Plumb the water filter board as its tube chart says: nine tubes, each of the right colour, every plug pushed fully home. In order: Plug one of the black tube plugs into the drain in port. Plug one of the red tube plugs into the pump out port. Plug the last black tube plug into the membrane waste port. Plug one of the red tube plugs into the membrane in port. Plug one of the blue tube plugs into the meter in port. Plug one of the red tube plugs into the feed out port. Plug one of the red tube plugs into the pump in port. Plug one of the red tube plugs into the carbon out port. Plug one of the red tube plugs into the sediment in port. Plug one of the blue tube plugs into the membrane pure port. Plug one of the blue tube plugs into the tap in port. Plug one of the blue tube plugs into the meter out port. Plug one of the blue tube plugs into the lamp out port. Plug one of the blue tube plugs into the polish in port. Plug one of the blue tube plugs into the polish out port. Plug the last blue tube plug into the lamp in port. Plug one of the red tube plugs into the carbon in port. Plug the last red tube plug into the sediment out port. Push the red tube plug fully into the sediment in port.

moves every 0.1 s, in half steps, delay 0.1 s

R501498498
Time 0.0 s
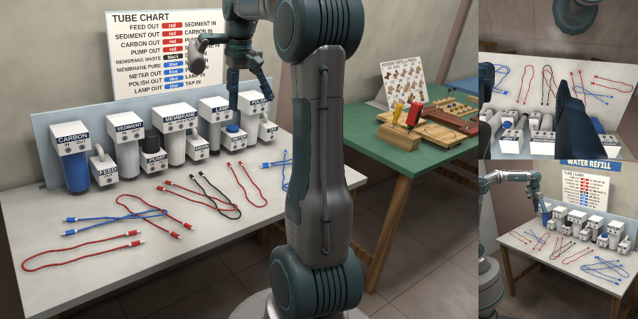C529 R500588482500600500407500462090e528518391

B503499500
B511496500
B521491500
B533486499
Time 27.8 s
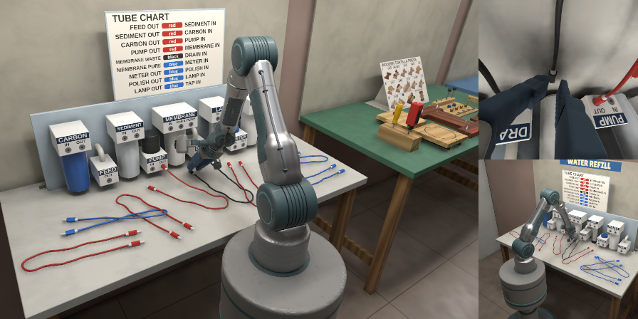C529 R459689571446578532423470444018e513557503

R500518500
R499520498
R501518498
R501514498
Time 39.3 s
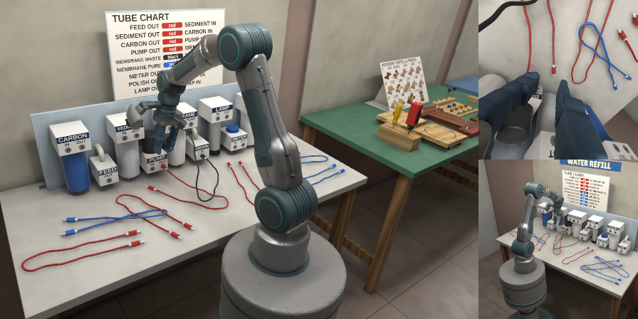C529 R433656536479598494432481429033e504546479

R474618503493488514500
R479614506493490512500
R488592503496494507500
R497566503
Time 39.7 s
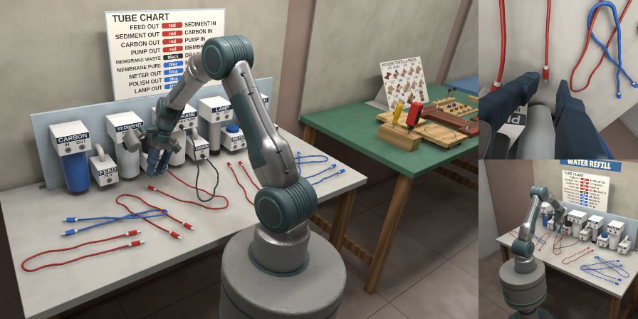C529 R426680536472595487441472425033e494557491

R502532499
R504510499501500502500
R502498499
hold
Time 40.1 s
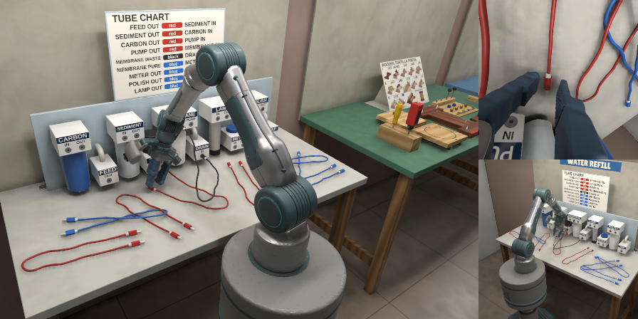C529 R426689536470594485442470424033e491561495

hold
R505502503500500500487
R508508506
R508516506
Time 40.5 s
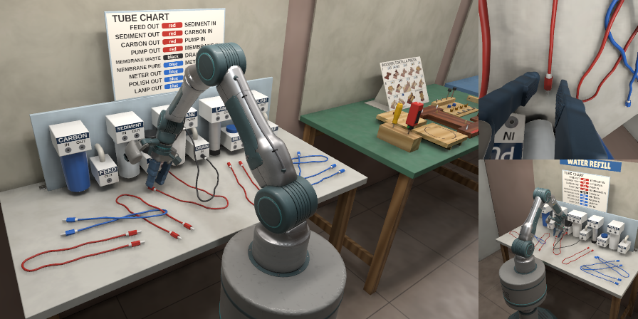C529 R426690537470594485442470424033e491561495

R505518503
R502520499
R501518498
R501516498
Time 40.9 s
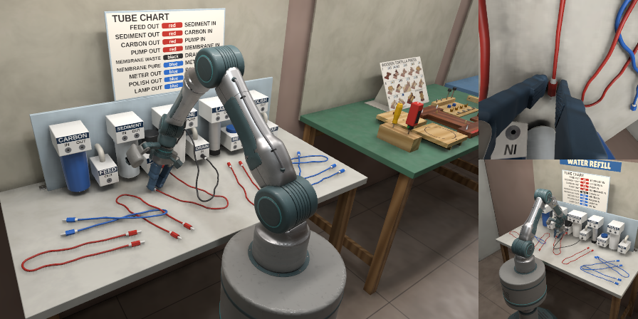C529 R426694537470594485442470424020e490564497

R504512499
hold
R501506498500498500500
hold
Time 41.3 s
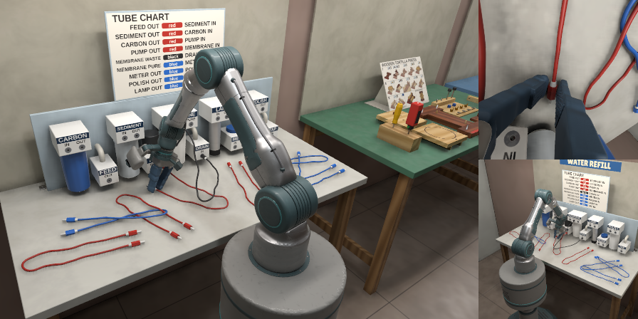C529 R426695537470594486442470424018e489565498

hold
R501504498498500501491
hold
hold
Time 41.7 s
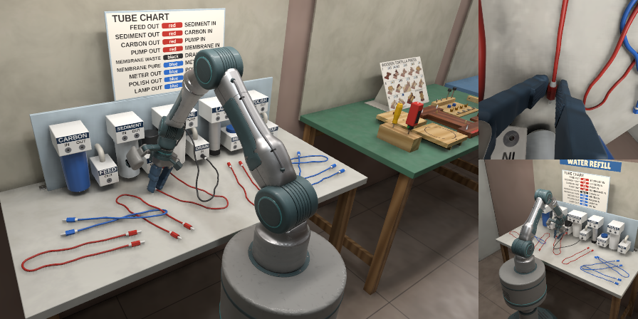C529 R426695537471595485442471424018e489565498

R501504498501500502500
hold
hold
R501504498500500500496
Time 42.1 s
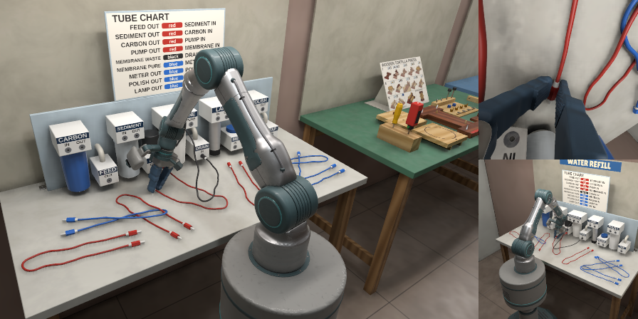C529 R426696537470594486443470424012e489565498

hold
hold
R502476499
R506446500502502499500
R523408510509510495500
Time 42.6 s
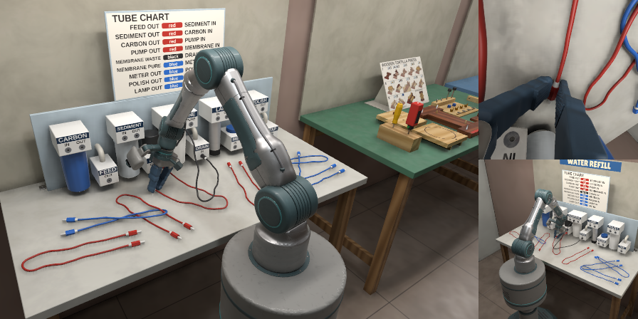C529 R426695537471594485443470424012e489564498

R544386517513516488490
R559376526517522485500
R567380532516522483500
R571382535516522481500
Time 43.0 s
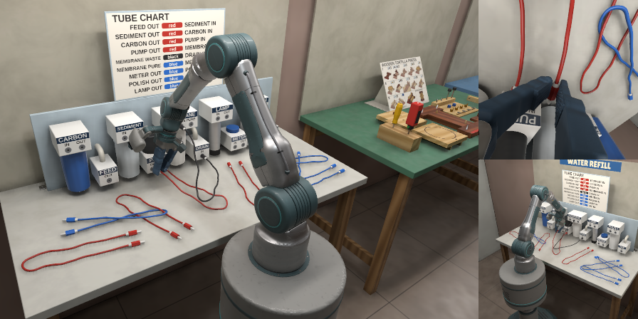C529 R433674541475597496434480428012e499552487

R571384539516522481500
R564394545514522482500
R549414551510518485500
R520456553506510490500
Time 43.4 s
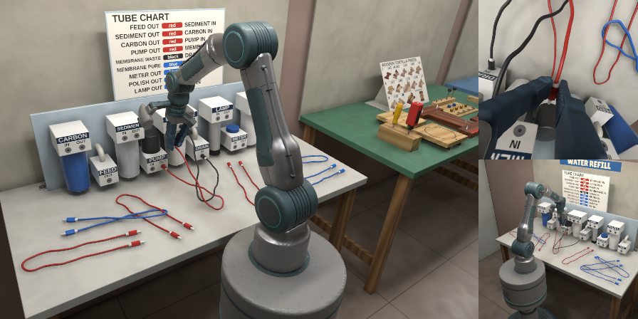C529 R447652548486599510422495438012e509544477

R496492547503504495500
R491508529
hold
hold
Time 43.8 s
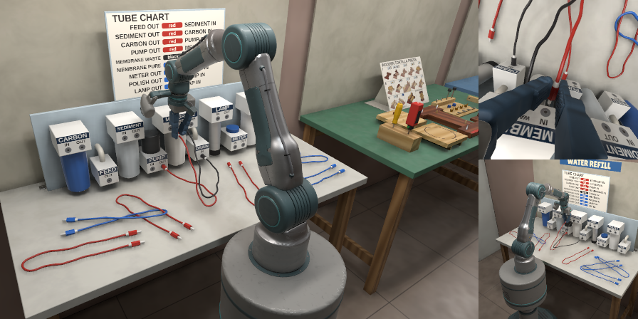C529 R448648558491599512419500441012e508546481

R501496498
hold
hold
R498496507
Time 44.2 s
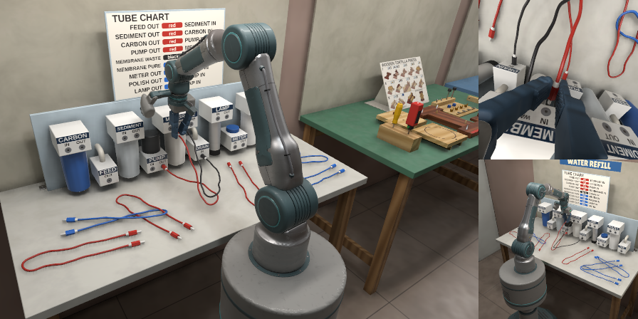C529 R448647558491599513419500441012e508546481

R493494514498498499500
R491496519
R490496517
R491496513
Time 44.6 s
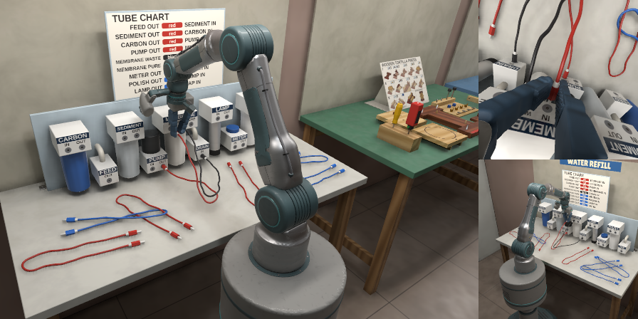C529 R447647560492599512419500441012e506547483

R492496510
R494498510
R495496512
R493496512
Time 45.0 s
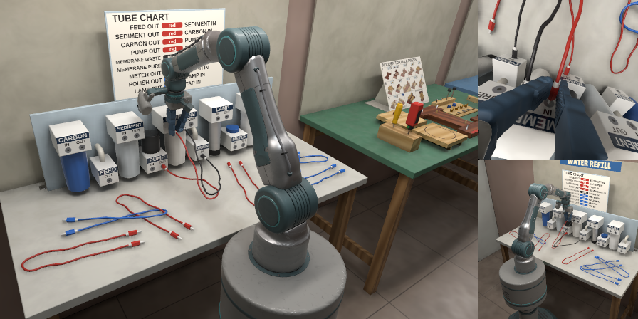C529 R444647563492599511419500441012e504549485

R492496517
R492496517
R492496517
R492496515
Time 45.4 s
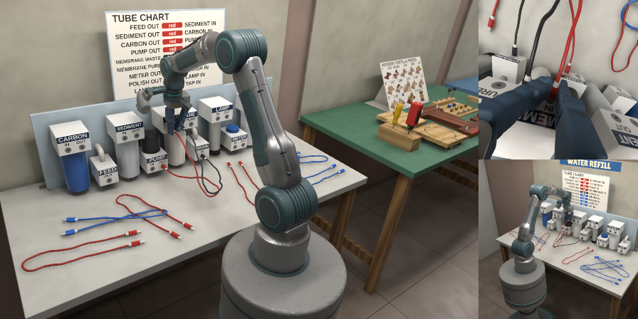C529 R443647565492599510419500441012e503551488

hold
hold
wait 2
R499496504
R501498504502500501510
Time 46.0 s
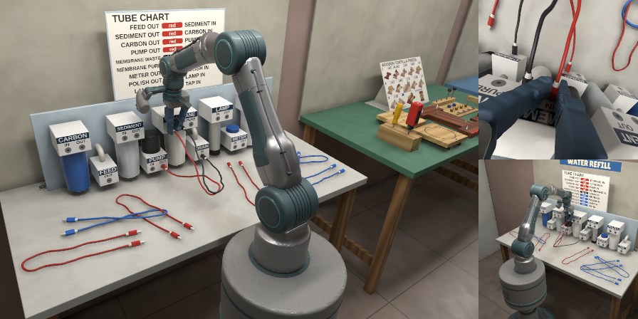C529 R442647565492599511419500441012e502551488

R501498502
hold
hold
R503494497
R506474490
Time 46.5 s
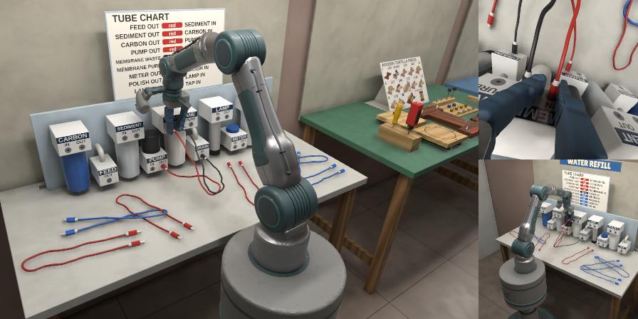C529 R442647566492599511419500441022e503551488

R507456480500498500500
R500456463499492502500
R486476446497486505510
R456506429495478505500
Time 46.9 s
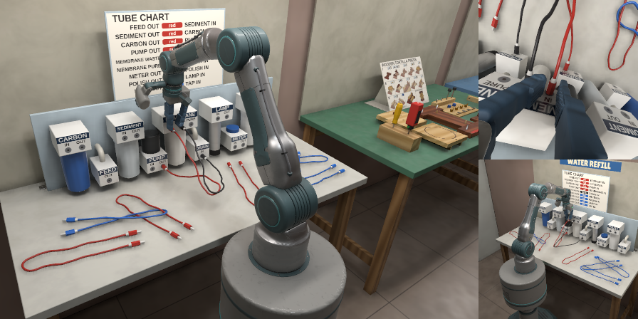C529 R442641562491599511421500439022e505548484

R432530417495470505500
R418546410494466508500
R416548411492466508500
R414548411492466508500
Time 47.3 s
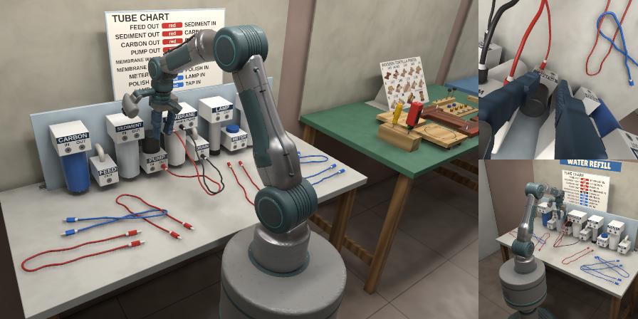C529 R433645549486599507431496427032e502547479

R414550411492466508500
R414550411490466509500
R416550411489466507500
R416548411489466507500
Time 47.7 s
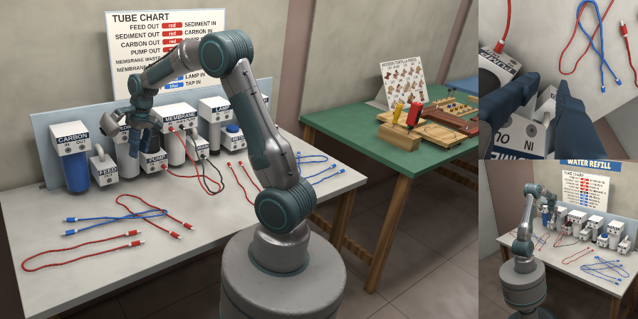C529 R413656528481598496453488412032e493551478

R416548411489466507500
R416548411489466505500
R416550411489466505500
R416550411489466505500
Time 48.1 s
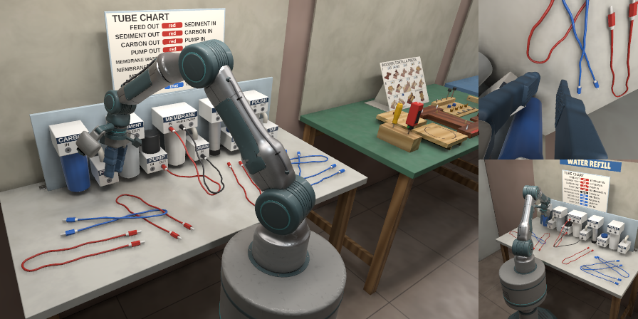C529 R396667510480597485476480405032e481558477

R419550412489466505500
R421556415488468503500
R430562424490470503500
R453562448494480502500
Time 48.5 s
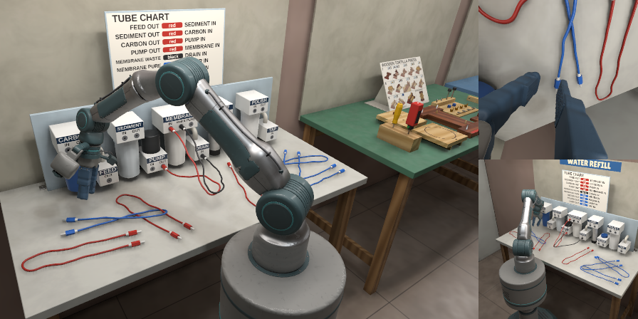C529 R381676494483595475496474404032e466570476

R478552473497490503500
R494530493
hold
R502498499
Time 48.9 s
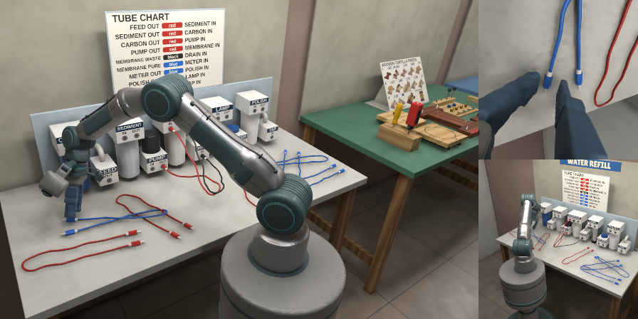C529 R373689485486594469509470405032e458579475

hold
hold
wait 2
R502496501
hold
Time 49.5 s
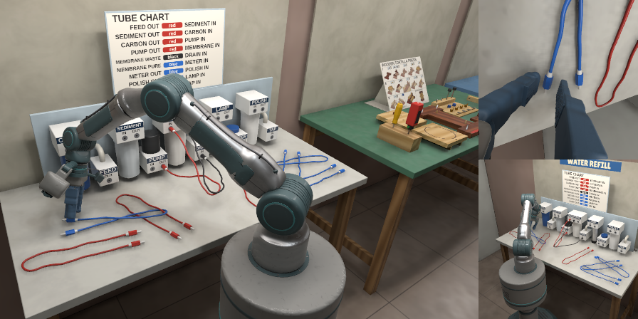C529 R373689485486594469509470405032e458579475

hold
R504496499
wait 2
R503502505500500500485
R505508509
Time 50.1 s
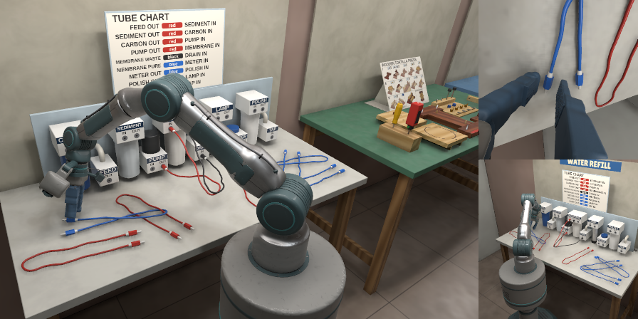C529 R373689485486594469509470405032e459579475

R505516509
R503518503
R502520499
R501516498
